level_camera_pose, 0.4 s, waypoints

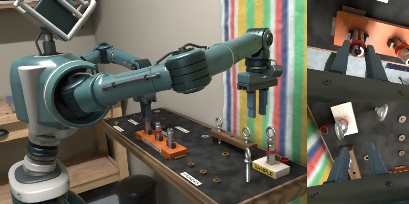R 280 282 864, -1 100 0, -88 -1 -47, 30. L -58 381 1202, 0 100 0, 47 0 -88, 27. Base. Camera 484, -2 25 97, 100 8 0
R570570466499600500412499453030 L485595550500600500547500412027 B500500500

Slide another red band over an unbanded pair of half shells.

L485600550500600500547500412023
